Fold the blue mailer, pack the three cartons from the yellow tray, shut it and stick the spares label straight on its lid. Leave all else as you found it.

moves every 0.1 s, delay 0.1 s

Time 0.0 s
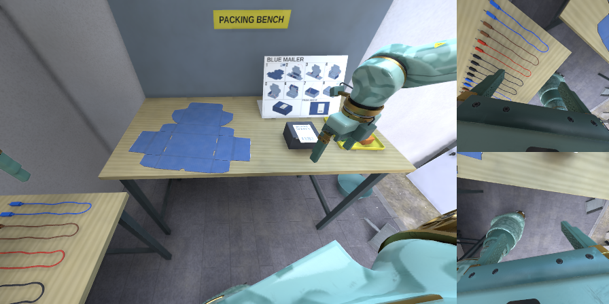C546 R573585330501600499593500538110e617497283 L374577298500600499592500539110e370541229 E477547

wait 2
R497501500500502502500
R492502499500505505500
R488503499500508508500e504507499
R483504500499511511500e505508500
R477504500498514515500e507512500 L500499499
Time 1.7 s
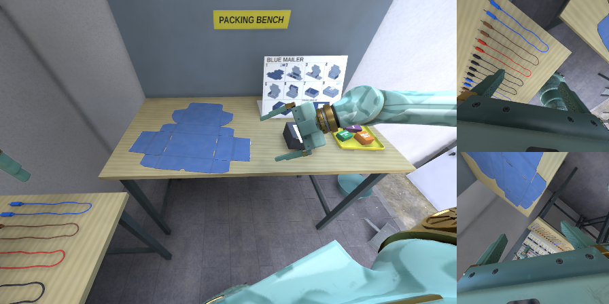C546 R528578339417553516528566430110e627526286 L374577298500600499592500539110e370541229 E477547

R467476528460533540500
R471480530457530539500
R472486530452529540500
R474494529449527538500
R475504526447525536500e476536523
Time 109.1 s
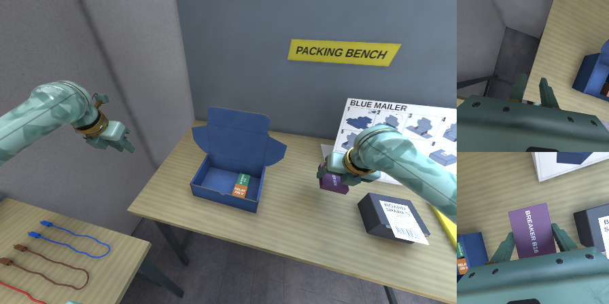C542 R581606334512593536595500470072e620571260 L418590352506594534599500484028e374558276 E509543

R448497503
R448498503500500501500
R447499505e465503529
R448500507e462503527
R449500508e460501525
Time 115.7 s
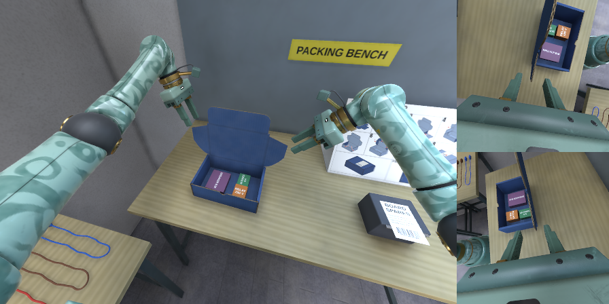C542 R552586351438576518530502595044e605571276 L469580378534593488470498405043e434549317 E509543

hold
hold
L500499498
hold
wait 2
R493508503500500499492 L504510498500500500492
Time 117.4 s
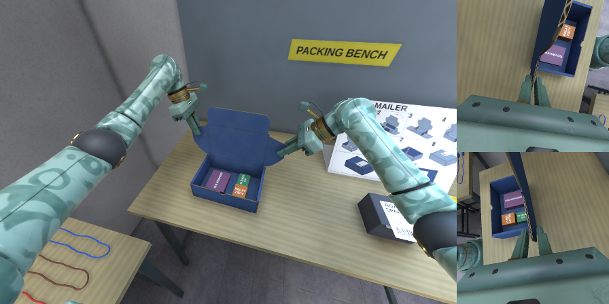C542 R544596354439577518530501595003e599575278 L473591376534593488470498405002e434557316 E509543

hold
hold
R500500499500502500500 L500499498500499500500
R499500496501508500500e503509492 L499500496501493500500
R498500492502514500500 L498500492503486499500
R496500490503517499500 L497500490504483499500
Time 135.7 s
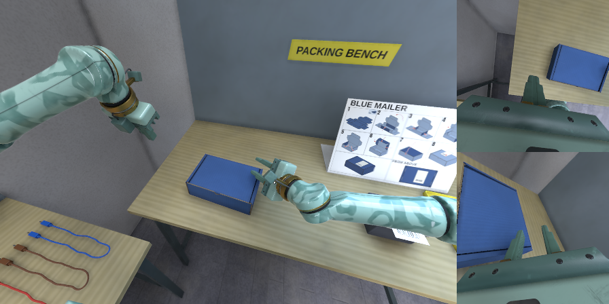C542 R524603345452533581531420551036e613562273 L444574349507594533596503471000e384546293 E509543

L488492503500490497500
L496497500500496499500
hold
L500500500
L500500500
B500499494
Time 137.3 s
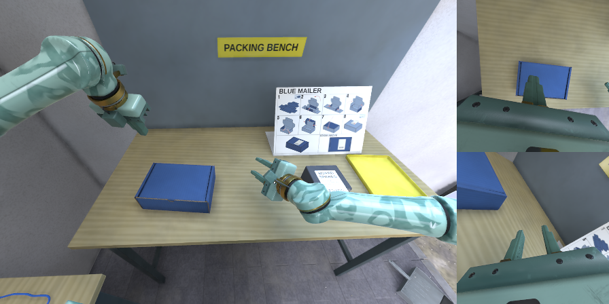C542 R524603345452533581531420551036e615562270 L439571350506594534599500483000e384544294 E509543

B499492421
B499492423
B499492427
B500493433
B500494442
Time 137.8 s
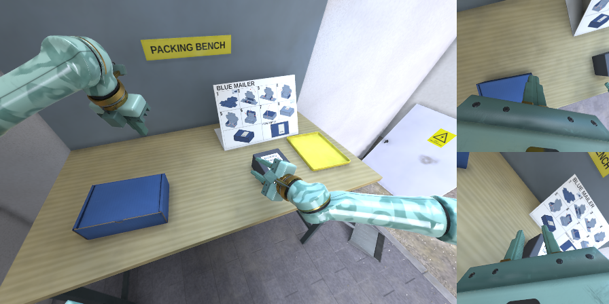C542 R524603345452533581531420551036e613562273 L439571350506594534599500483000e381543290 E509543

B500495449
B500496459
B500497469
B500498481
hold
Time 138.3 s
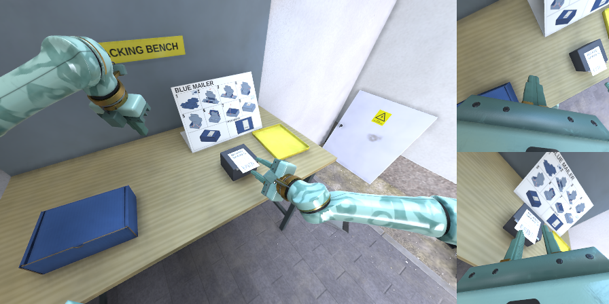C542 R524603345452533581531420551036e613562272 L439571350506594534599500483000e382543291 E509543

hold
hold
hold
hold
R499501499505498496500
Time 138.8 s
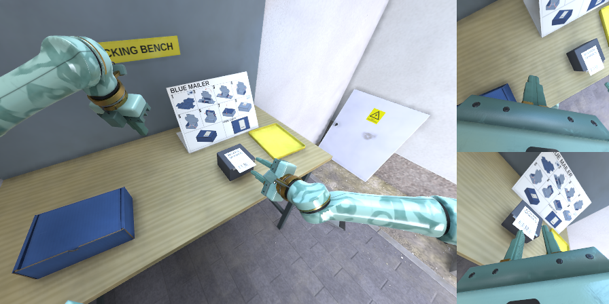C542 R524603345452533581531420551036e613562273 L439571350506594534599500483000e382544290 E509543

R498503498509496492500
R498504497511496490500
R499504498511496490500
R498504499511496490500
R496504499511496490500
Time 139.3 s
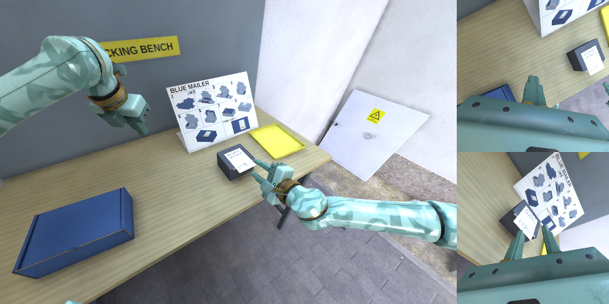C542 R523605345452528583517410540036e612565273 L439571350506594534599500483000e381544290 E509543

R496504500511496490500
R496505501511496490500e496502503
R496505500511495490500e495502504
R496504500511496491500e496502503
R497502500507498494500e497502501
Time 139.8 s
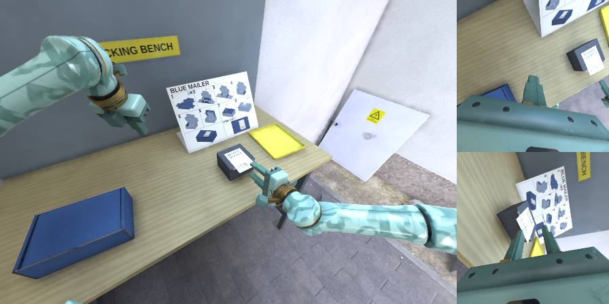C542 R521608345449520584496402521036e610567274 L439571350506594534599500483000e381543290 E509543

hold
hold
hold
R502512511500501500496
R503522521500501500491
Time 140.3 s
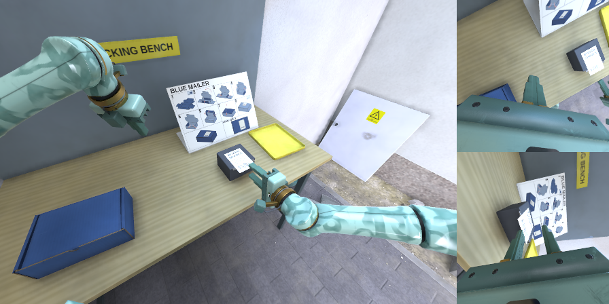C542 R520609346448517584491401514035e609568274 L439571350506594534599500483000e381544290 E509543

R500519522500501500500
R496510517
R493504514
R493501512
R496500508
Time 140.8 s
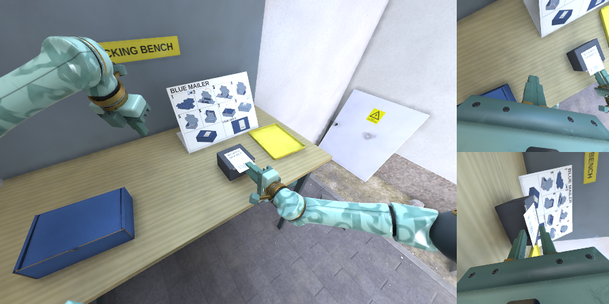C542 R519616355449517584491401514027e603572277 L439571350506594534599500483000e381544290 E509543

hold
hold
R501499499500500500473
hold
hold
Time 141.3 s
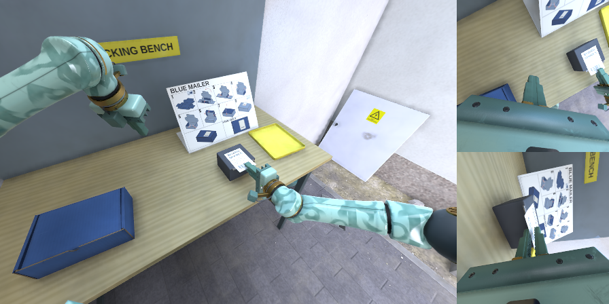C542 R518616357449517584491401515000e601573278 L439571350506594534599500483000e381544290 E509543

hold
hold
hold
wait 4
R502490496e505492502 L516509507500507500500
R505480491e512485500 L532518514500513500500
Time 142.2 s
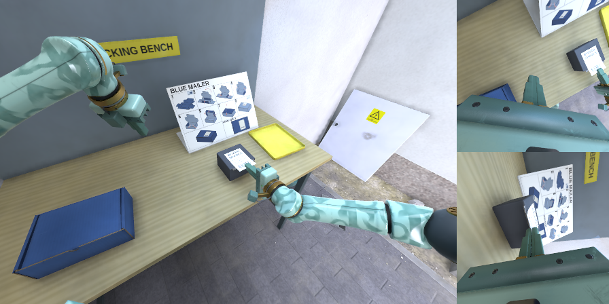C542 R518616357449517584491401514000e601573278 L440572350506594534598500482000e382544290 E509543

R509471485e519480496 L540522517499516501500
R510465482e521478494 L541521518500516501500
R506467485500504500500e514483496 L541520517500516501500
R500475491500508500500e502492501 L537518516500515500500
R493484498500512501500e489503508 L523511510500510500500
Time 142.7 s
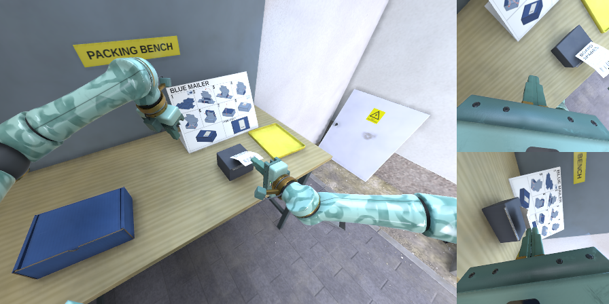C542 R522600350453518587492402515000e609563277 L461583359514595529589500455000e395552302 E509543

R489492502500515501500 L509504503
R487496503500516500500
R488498503500517500500
R490501503500517500500
R492502503500516500500 L500500500
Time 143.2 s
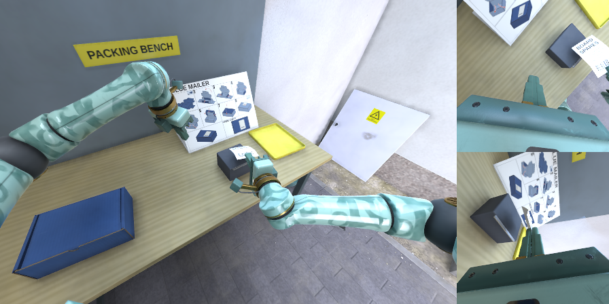C542 R517597351476517595496402517000e599570281 L465585361516595528586500450000e400554305 E509543

R495501501500510500500
R498500499500504500500
hold
hold
hold
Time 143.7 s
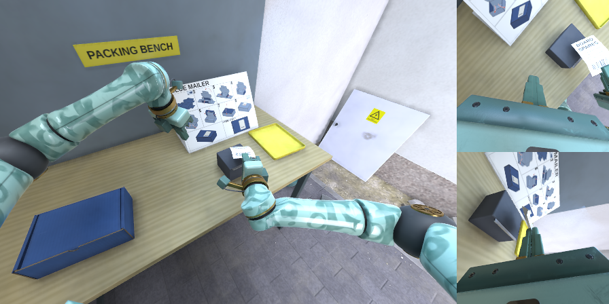C542 R514597352491517598499402517000e590577282 L465585361516595528587500450000e400554305 E509543

hold
L499499499
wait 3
B499501503
B497502511
B495504523
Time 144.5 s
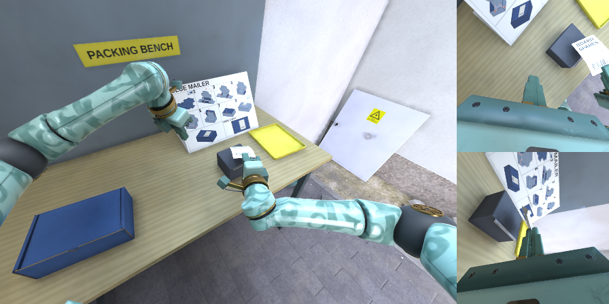C542 R514597352490517598499402517000e589577282 L464585361516595528587500450000e400554305 E509543

B492507536
B489509547
B486511557
R499499499 B484513565
B483514571
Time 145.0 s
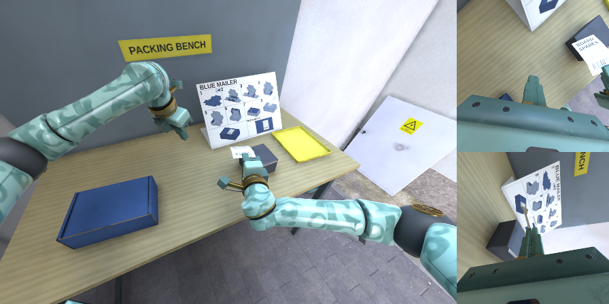C542 R514597352490517598499402517000e587577283 L464585361516595528587500450000e397554301 E509543

B481514575
B481514577
B481514577
B481514576
B483513571
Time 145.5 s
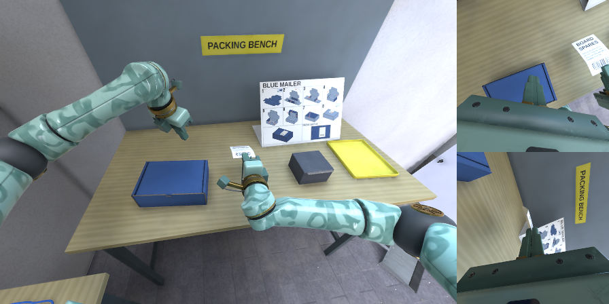C542 R514597352490517598499402517000e589577282 L464585361516595528587500450000e400554305 E509543

B484513566
B486511556
B489509547
B492507537
B494505524
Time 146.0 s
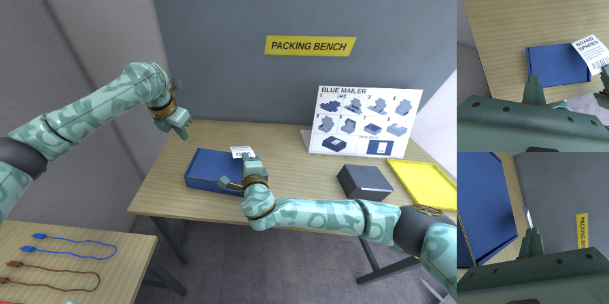C542 R514597352491517598498402517000e590577282 L465585361516595528586500450000e400554305 E509543

B497503512
hold
hold
hold
hold
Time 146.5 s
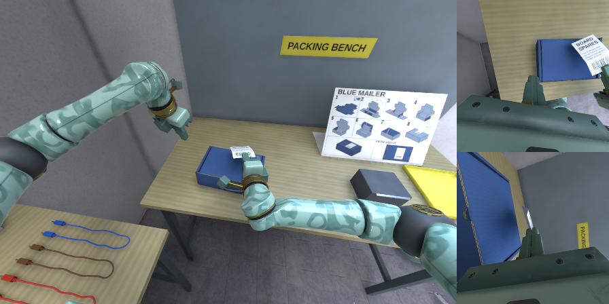C542 R514597352491517598499402517000e589577282 L464585361516595528586500450000e400554305 E509543

R497499500500507500500 L514506507500506500500
R495499502500514500500 L530512516500512500500
R495500502500516500500 L537515519500515501500
R494501502500516500500 L537513518500515501500
R486505502499516500500 L538512516500515500500
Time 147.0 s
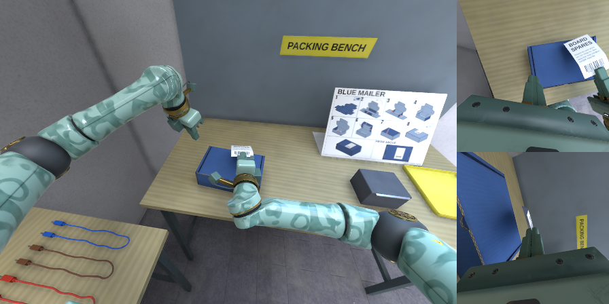C542 R513597353506517598501401517000e580583282 L474589366520595525578500438000e410557309 E509543

R479508503499515500500 L539510515500515500500
R484506502500510500500 L540510515500515500500
L538508513501514500500
R501500499 L525504507501508501500
hold
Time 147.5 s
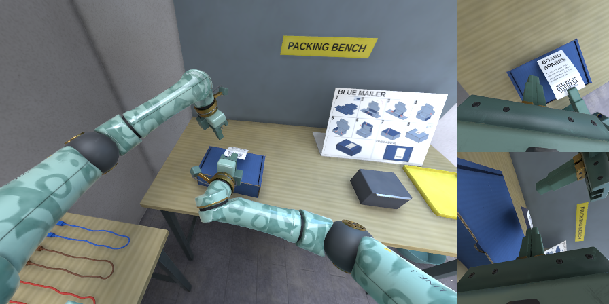C542 R506599354526517595505402517000e561589280 L493595374525595518561499421000e432559315 E509543

hold
hold
hold
hold
R501499499 L501499500
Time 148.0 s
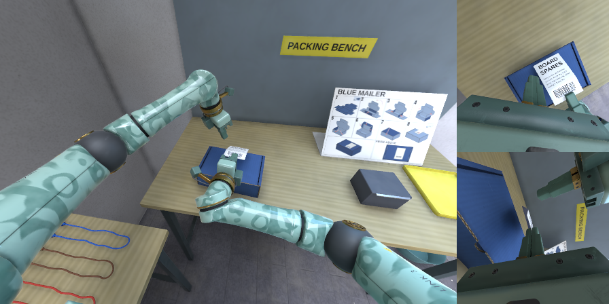C542 R506600354526517595505402517000e561589280 L497596375525595518557500418000e434558315 E509543

L501499500
hold
hold
hold
R500512496e501501499
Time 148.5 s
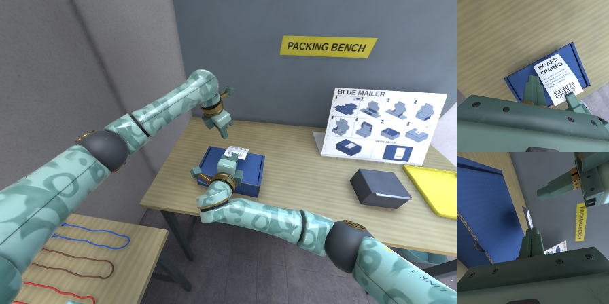C542 R506599354526517595505402517000e561589280 L497595375525595518557500418000e434558315 E509543

R500524493
R501530492
R501528492
R500517495
hold
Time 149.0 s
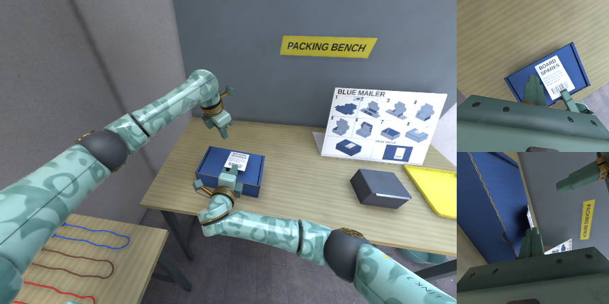C542 R507611351526517595505401516000e561592277 L497596375525595518557500418000e434558315 E509543

R500500499
hold
L503502499
R500499497 L515513496
R500499495 L528524493
R500500496500501500500 L535530492
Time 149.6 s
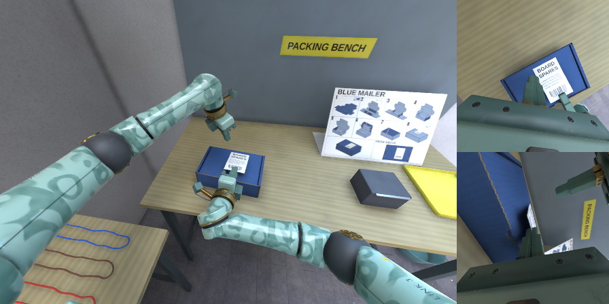C542 R507612350526517595505401517000e561593276 L500598375525595518557500418000e436559315 E509543

L532529493
L521528494
L509525497
L502520499
L500514500
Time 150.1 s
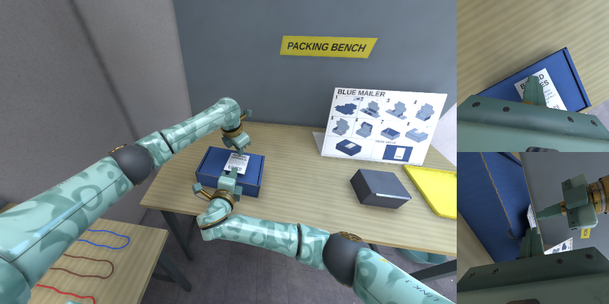C542 R506612349527517595505402517000e561594276 L513613372525595517557500418000e447566313 E509543

L500507500
R500499499
hold
hold
R500499499500500500518
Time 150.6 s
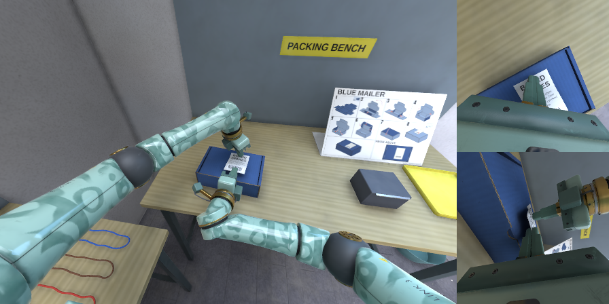C542 R507612350527517595505402517000e561594276 L513616372525595518557500418000e447567313 E509543

R500497499
R500497499
R500497499
R500497499
R500497497
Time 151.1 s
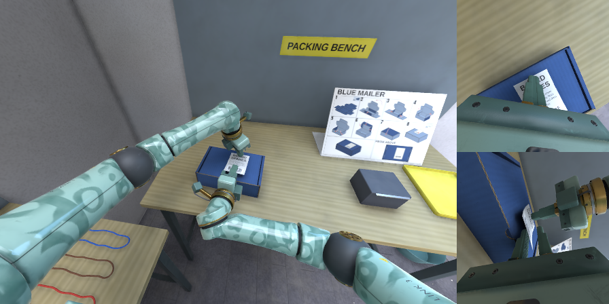C542 R506611349527517595505401517018e561594276 L513616372525595518557500418000e447567313 E509543

R496498484
R492500470e498512488
R491500466
R492504472500499500500
R496518486
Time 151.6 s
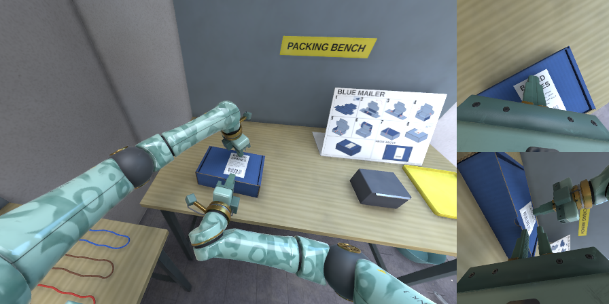C542 R504610339526517595505402517018e560598272 L513616372525595518557501418000e447567313 E509543

R500529499
R503522510
R504509514 L500505498
R503502510 L498505492
L496505485
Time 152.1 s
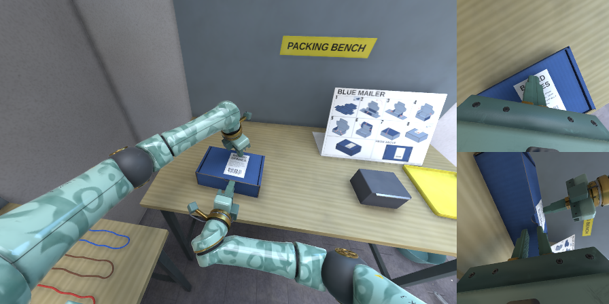C542 R504620339526517595505401516018e559600270 L513616372525595518557501418000e447567313 E509543

L495505481
L494505479
L494505479
L494504479
L494504479498500500500
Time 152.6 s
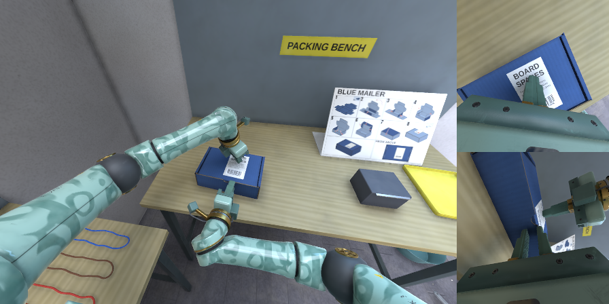C542 R504620339525517595505402517018e559600270 L511616363525595520557502418000e439571311 E509543

L494504479
L494504479
L495504479
L494503480
L494503481
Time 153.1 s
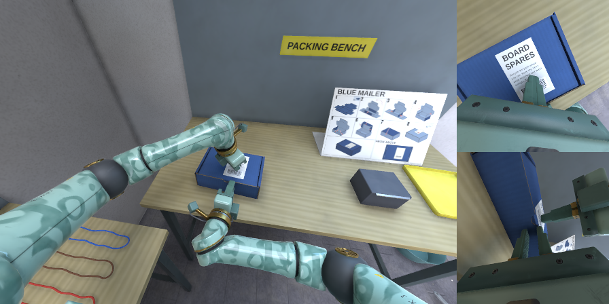C542 R504620339525517595505402517018e560600270 L508616353526595520558501418000e431574310 E509543

L496503487
hold
R501500502
hold
hold
L499490498
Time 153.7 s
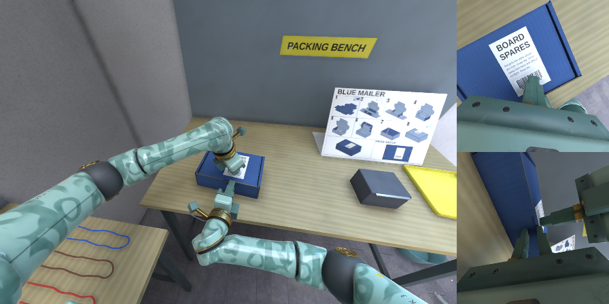C542 R504620339525517595505402517018e560599270 L507617350526595519558501418000e429574309 E509543

R500500500 L499478500499500500540
R497500489e498502497 L498470512500500500540
R496497478500500500532 L496470522500500501540
R504485476 L496469527500500500516
R514472479 L496469528
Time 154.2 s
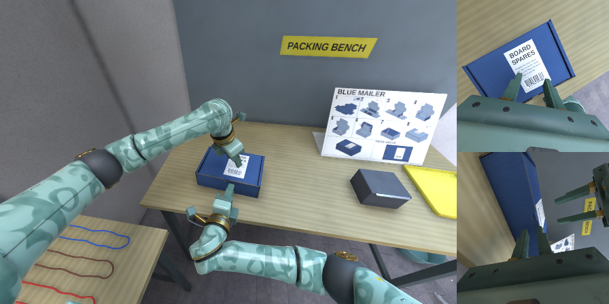C542 R503619335525517595505402517018e560601268 L506606354525595518558500418043e429568312 E509543

R519465482 L496469528
R519467484e518502496 L496471526
R512478490 L498481516500500500500
L499494505
hold
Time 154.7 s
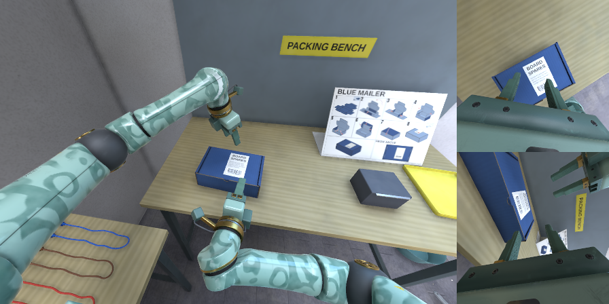C542 R510605326525518595505402517050e568603265 L504592368526595517557500418050e434558316 E509543

hold
hold
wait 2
R499500499
hold
hold
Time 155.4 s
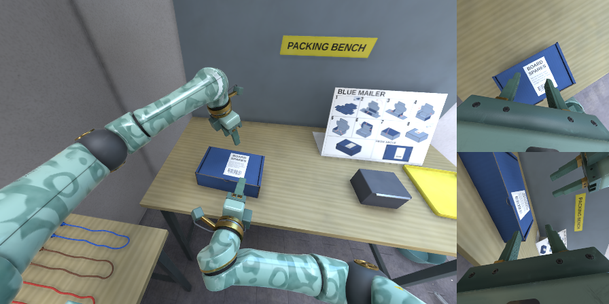C542 R510605326526518595505402517050e568603265 L504592367526595518557500418050e434558316 E509543

L500499500
hold
hold
hold
hold
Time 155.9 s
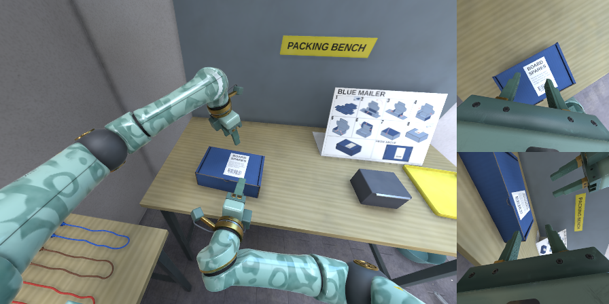C542 R510605326526518595505402517050e568603265 L504592368526595518557500418050e434558316 E509543

hold
hold
hold
hold
hold
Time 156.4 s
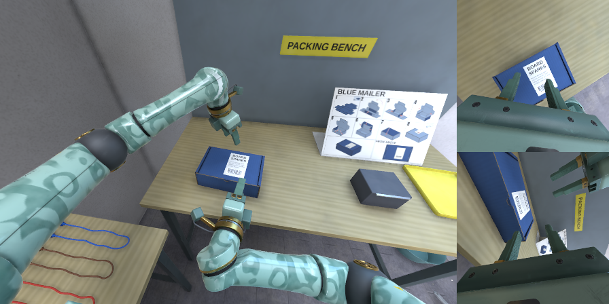C542 R510605326526518595505402517050e568603265 L504592368526595518557500418050e434558316 E509543

done
